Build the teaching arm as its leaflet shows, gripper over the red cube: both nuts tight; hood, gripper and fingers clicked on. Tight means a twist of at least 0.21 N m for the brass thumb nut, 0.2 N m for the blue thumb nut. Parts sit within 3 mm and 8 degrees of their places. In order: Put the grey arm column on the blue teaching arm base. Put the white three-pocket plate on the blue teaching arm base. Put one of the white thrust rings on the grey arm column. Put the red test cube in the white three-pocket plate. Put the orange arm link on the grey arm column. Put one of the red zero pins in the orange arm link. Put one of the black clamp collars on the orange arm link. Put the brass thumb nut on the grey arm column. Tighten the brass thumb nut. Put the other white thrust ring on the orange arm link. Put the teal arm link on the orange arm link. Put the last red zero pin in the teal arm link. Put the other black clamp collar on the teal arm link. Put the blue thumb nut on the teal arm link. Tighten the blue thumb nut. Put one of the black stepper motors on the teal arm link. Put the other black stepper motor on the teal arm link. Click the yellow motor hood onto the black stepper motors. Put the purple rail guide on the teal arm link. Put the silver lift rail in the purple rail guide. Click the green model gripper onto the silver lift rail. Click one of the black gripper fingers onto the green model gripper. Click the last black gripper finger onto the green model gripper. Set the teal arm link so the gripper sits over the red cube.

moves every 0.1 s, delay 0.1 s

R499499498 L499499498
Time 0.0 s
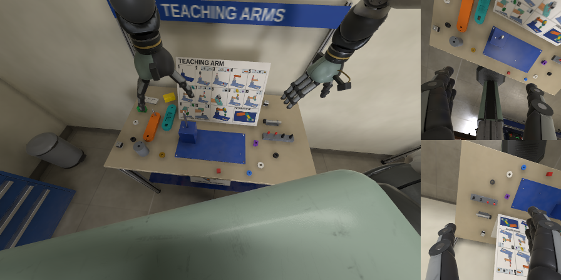C560 R587599353499600500403499477126t500425645i523574647m500574647r477574647e622506290 L466582335499600499597501523126t500576645i523426647m500426647r477426647e414492282

hold
R500499498
R502499498
R505498498501501501500
R506498497
R508499496501501502500e504501494
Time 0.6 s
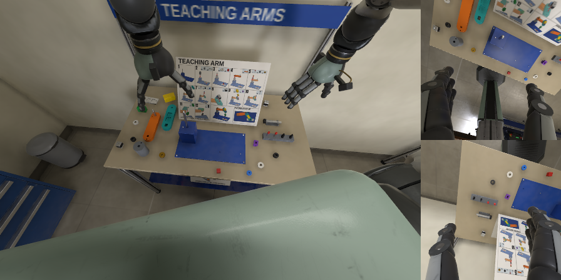C560 R588599353499600500403499477126t500425645i523574647m500574647r477574647e623507289 L467582335499600499597501523126t500576645i523426647m500426647r477426647e414492282

R509499496501501502500e505501492
R510499496502501502500e507504491
R511501496502501503500e508506490
R511502495502500504500e509507489
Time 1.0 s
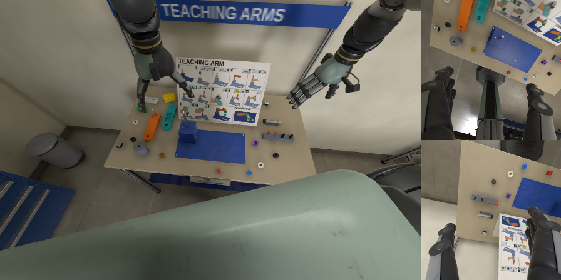C560 R592599352495600502402496479126t500425645i523574647m500574647r477574647e626509284 L466582335499600499597501523126t500576645i523426647m500426647r477426647e414492282

R510503494502500504500e510509489
R510504494502500504500e510511489
R509506493502500505500e510513488
R507507494502500506500
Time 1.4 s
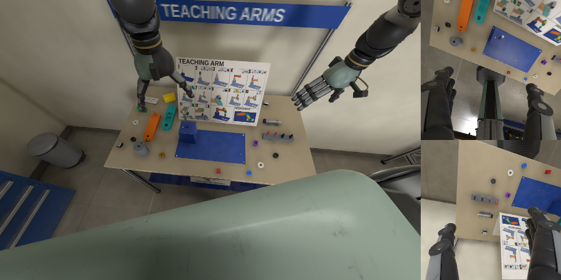C560 R597601351489599505403490479126t500425645i523574647m500574647r477574647e631513278 L466582335499600499597501523126t500576645i523426647m500426647r477426647e414492282

R504508494502499506500
R502510494502498507500
R499512495502497507500 L499500499
R495513496503496507500e509522494
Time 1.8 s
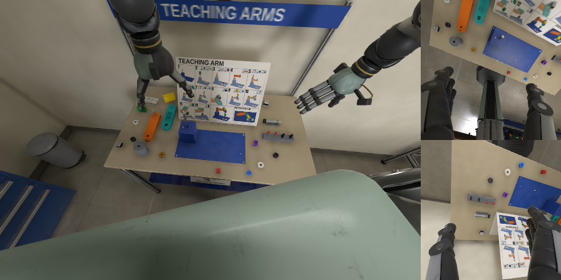C560 R599605349479597507405481477126t500425645i523574647m500574647r477574647e636521273 L466582335499600499597501523126t500576645i523426647m500426647r477426647e414492282

R491514496503495508500e509526495
R487515498503494508500e507527499
R483515499503493508500e506528501
R478514501503492508500e504530506
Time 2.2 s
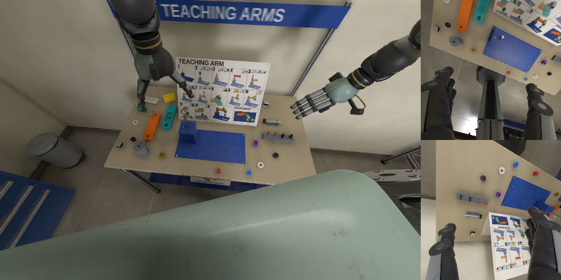C560 R595612348467594509410471469126t500425645i523574647m500574647r477574647e640531270 L466583335499600499597501523126t500576645i523426647m500426647r477426647e414492282

R474513502503491508500e503528508
R471512503504490507500e502527510
R468511504505489507500e498527514
R466509505505488507500e497524516
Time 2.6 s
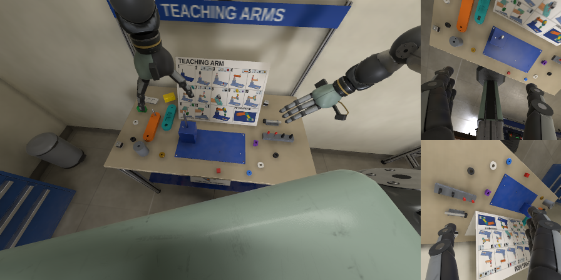C560 R584617350454589508419462455126t500425645i523574647m500574647r477574647e641542273 L466582335499600499597501523126t500576645i523426647m500426647r477426647e414492282

R465507505505488506500e495521519
R464504505505487505500e494519520
R463502505506486504500e492516522
R462500506507486503500e491511523
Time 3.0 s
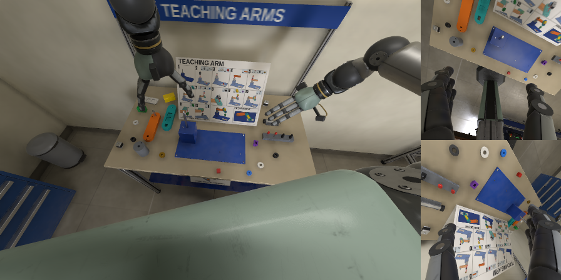C560 R569621352445583505433459438126t500425645i523574647m500574647r477574647e639552280 L466583335499600499597501523126t500576645i523426647m500426647r477426647e414492282

R464499505506486502500e489506523
R466497504506486502500e489503525
R467495504507486501500e488500524
R470494503507486500500e487499523
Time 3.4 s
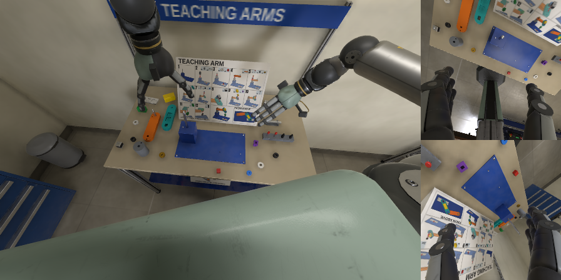C560 R553621354441581500450464422126t500425645i523574647m500574647r477574647e635555290 L466582335499600499597501523126t500576645i523426647m500426647r477426647e414492282

R473494503507486499500e487494524
R475494503507486498500e486490524
R479493503507488497500e487490521
R482494502507489497500e488489517
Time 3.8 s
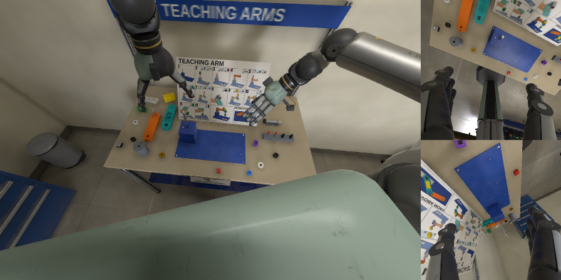C560 R541619356443582496468473409126t500425645i523574647m500574647r477574647e629552300 L466582335499600499597501523126t500576645i523426647m500426647r477426647e414492282

R485494502507489497500e488487516
R488492503507489496500e486485515
R490493503506491496500e488484513
R492493503505492496500e488487512
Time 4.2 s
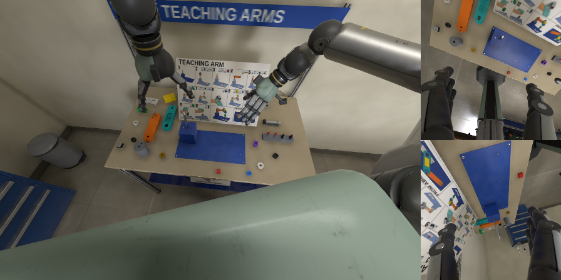C560 R535617358448585495483484403126t500425645i523574647m500574647r477574647e624547306 L467583335499600499597501523126t500576645i523426647m500426647r477426647e414492282

R493492503505492496500e489485511
R495494502505493496500e490486509
R497494502505494496500e491487507
R498495502504495496500e493488506
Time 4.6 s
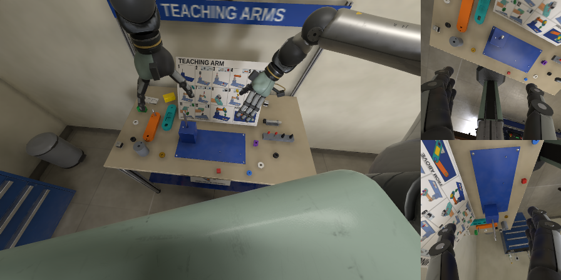C560 R533614360453588496494493400126t500425645i523574647m500574647r477574647e620540310 L467582335499600499597501523126t500576645i523426647m500426647r477426647e415492282

R499496502503496497500e493489505
R499496501503497497500e494491504
R499496501502498498500e496493503
R499496500502498499500
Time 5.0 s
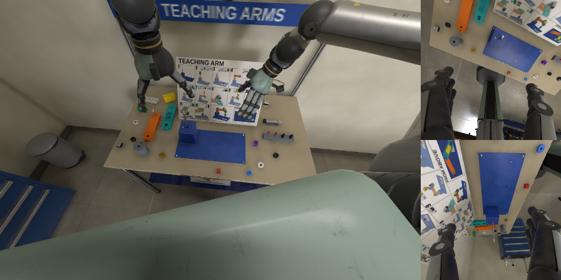C560 R532612361458591498501498400126t500425645i523574647m500574647r477574647e618535311 L467582335499600499597501523126t500576645i523426647m500426647r477426647e415492282

R500498499501499499500
hold
R499499499
hold
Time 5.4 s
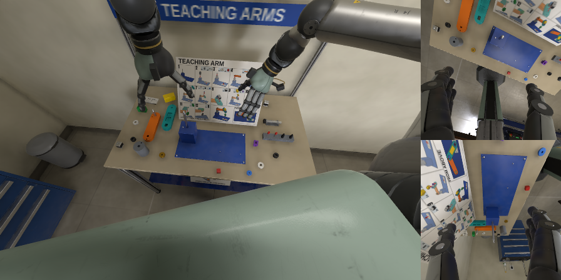C560 R533612362459591499502500400126t500425645i523574647m500574647r477574647e617534312 L467582335499600499597501523126t500576645i523426647m500426647r477426647e414492282

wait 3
R499498498
R499498497
hold
hold
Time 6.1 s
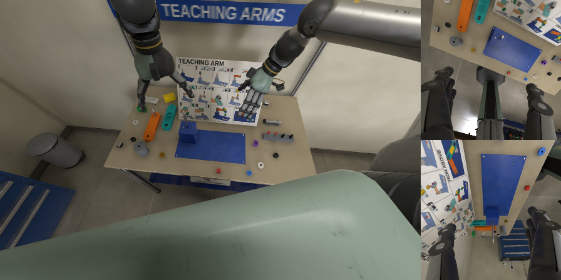C560 R532612361459591499502500400126t500425645i523574647m500574647r477574647e617534312 L467582335499600499597501523126t500576645i523426647m500426647r477426647e414492282

hold
L496503498500498500500t500497500i500503500m500503500r500503500
L493507498500495500500t500494500i500506500m500506500r500506500
L489513499500491500500t500491500i500509500m500509500r500509500
L485518499500487500500t500489500i500510500m500510500r500510500
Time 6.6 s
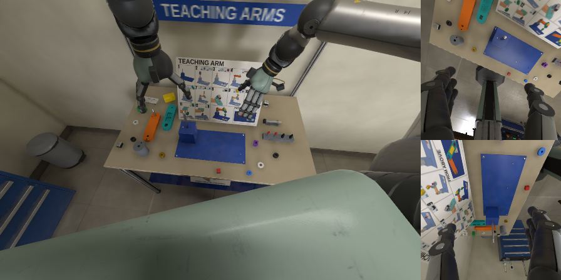C560 R532612361459591499502500400126t500425645i523574647m500574647r477574647e617534312 L465585335499600499596501528123t500572645i523431647m500431647r477431647e413493282

L480524499500482500500t500490500i500511500m500511500r500511500
L477527499501477500500t500492500i500511500m500511500r500511500
L475531499501472500500t500494500i500511500m500511500r500511500
L473534500500468500500t500494500i500511500m500511500r500511500
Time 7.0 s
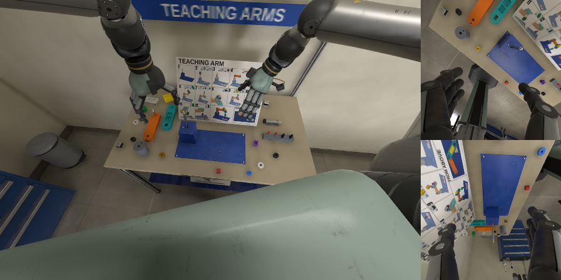C560 R532612361459591499502500400126t500425645i523574647m500574647r477574647e617534312 L456596335499600500583501555099t500561646i523444647m500444647r477444647e406499284

R499499498 L472535500500464500500t500494500i500504500m500504500r500504500
L473534500501463500500t500493499i500504500m500504500r500504500e481524503
L473534499501462500500t500492499i500503500m500503500r500503500e481524501
L474532499500462500500t500499500i500502500m500502500r500502500e482525501
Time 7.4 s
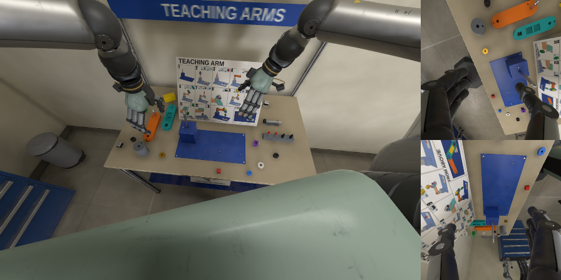C560 R532612361459591499502500400126t500425645i523574647m500574647r477574647e617534311 L445611336500600500542501591085t500554645i523451647m500451647r477451647e397510286

L474532499500463500500t500485500i500510500m500510500r500510500e484525501
L474532500501462500500t500499500i500501500m500501500r500501500
L474533500501462500500t500497500
L473533499500463500500i500497500m500497500r500497500
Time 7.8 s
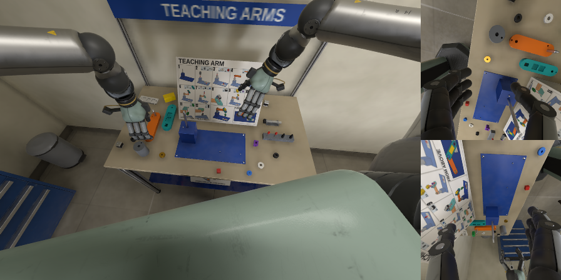C560 R532612361459591499502500400126t500425645i523574647m500574647r477574647e617534311 L433626336500600500485500599073t500547645i523456647m500456647r477456647e389521286

L473533499500463500500
L473533499501464500500
L474532500501467500500e491522497
L476530500500472500500
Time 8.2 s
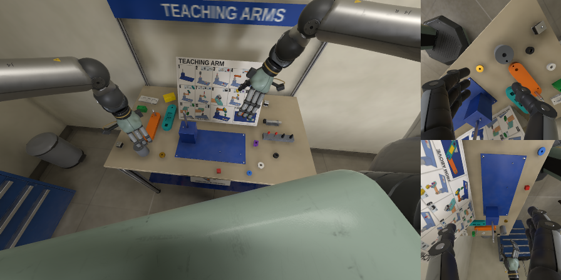C560 R532612361459591499502500400126t500425645i523574647m500574647r477574647e618534311 L422641336500600500436500576076t500548645i523454647m500454647r477454647e382533284

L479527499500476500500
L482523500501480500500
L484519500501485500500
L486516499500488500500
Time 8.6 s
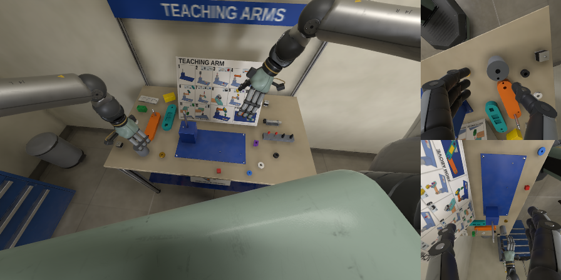C560 R532611361459591499502500400126t500425645i523574647m500574647r477574647e618534311 L413653337500600500413500550076t500548645i523454647m500454647r477454647e379541282

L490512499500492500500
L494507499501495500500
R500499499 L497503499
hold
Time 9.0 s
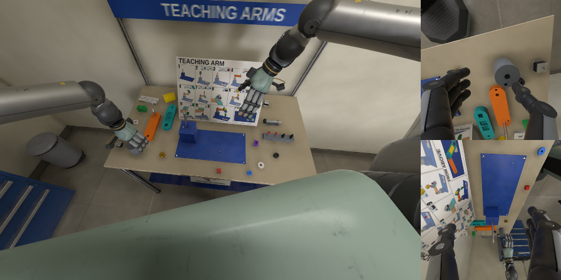C560 R532611361459591499502500400126t500425645i523574647m500574647r477574647e618534311 L409657337500600500408500540076t500548645i523454647m500454647r477454647e378545281

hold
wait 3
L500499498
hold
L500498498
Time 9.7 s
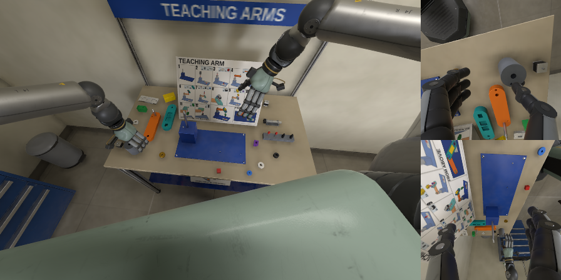C560 R532611361459591499502500400126t500425645i523574647m500574647r477574647e618534311 L409657337500600500408500540076t500548645i523454647m500454647r477454647e378546281

hold
hold
hold
L496500500
L491500501
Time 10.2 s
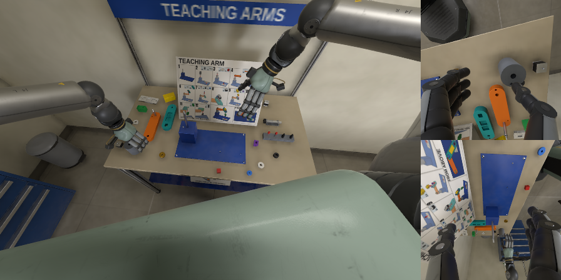C560 R532611361459591499502500400126t500425645i523574647m500574647r477574647e618534312 L409657337500600500408500540076t500548645i523454647m500454647r477454647e378545281

L485499502500501500500
L481499504
L480499504500502500500
L481500503
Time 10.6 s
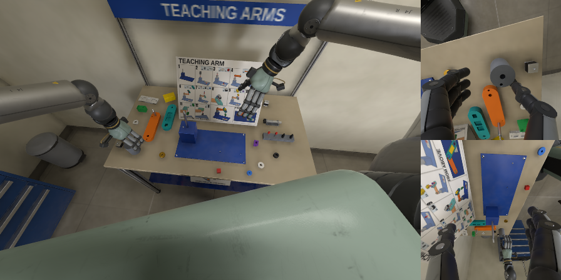C560 R532611361459591499502500400126t500425645i523574647m500574647r477574647e618534312 L402657338500600500409500541076t500548645i523454647m500454647r477454647e377546280

L486500503
L492500501500501501500
L496499500
hold
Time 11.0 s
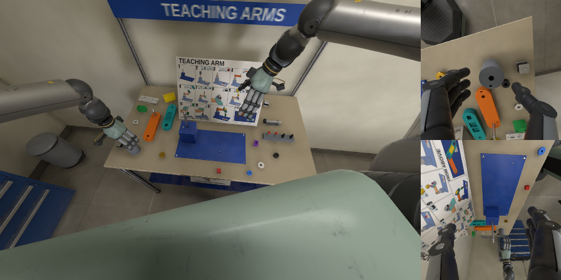C560 R532611361459591499502500400126t500425645i523574647m500574647r477574647e618534311 L397657340500600500410500543076t500548645i523454647m500454647r477454647e376546279

hold
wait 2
L501503499
L501508499e505502506
L501514500
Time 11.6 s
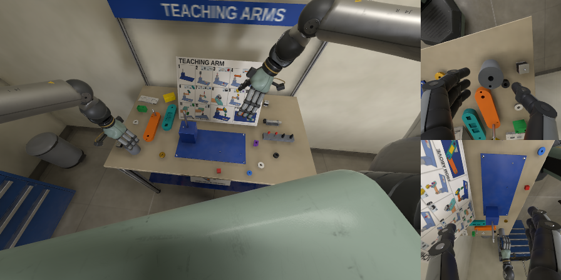C560 R532611361459591499502500400126t500425645i523574647m500574647r477574647e618534312 L397659340500600500410500543076t500548645i523454647m500454647r477454647e376546280

L500518500
L501518499
L500514499
L500510498
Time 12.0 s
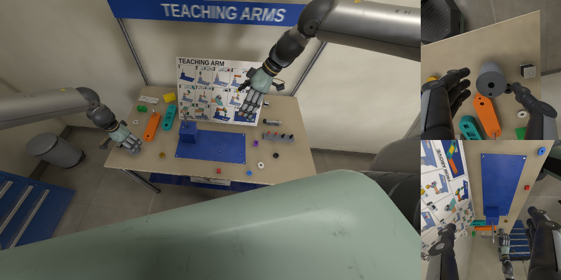C560 R532611361459591499502500400126t500425645i523574647m500574647r477574647e618534311 L397666340500600500410500543076t500548645i523454647m500454647r477454647e378550282

L500507498
L500503499
hold
hold
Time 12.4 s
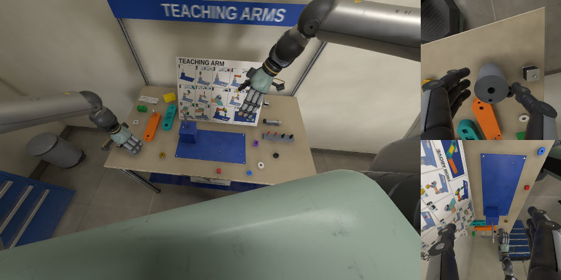C560 R532611361459591499502500400126t500425645i523574647m500574647r477574647e618534311 L397669340500600500410500543076t500548645i523454647m500454647r477454647e379552282

Lt500497500i500503500m500503500r500503500
Lt500495500i500504500m500504500r500504500
Li500505500m500505500r500505500
Li500505500m500505500r500505500
Lt500496500i500505500m500505500r500505500
Lt500496500i500505500m500505500r500505500
